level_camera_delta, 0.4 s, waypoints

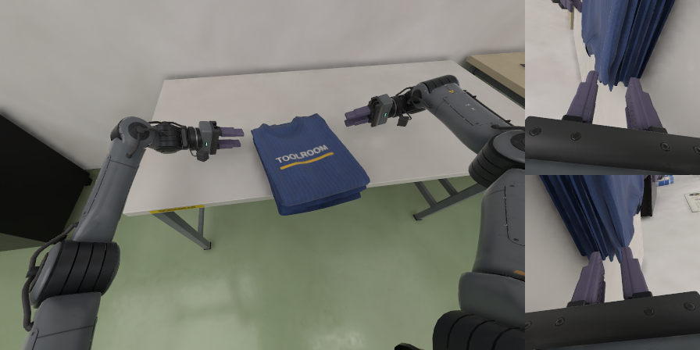R 313 423 513, -95 32 -5, -32 -95 -2, 23. L -82 423 418, 87 34 35, -32 94 -12, 36. Base. Head -23 57. Camera 1317, 0 84 54, 100 0 0

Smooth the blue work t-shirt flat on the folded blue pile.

R518504441500498504494 L500500500 B500500500
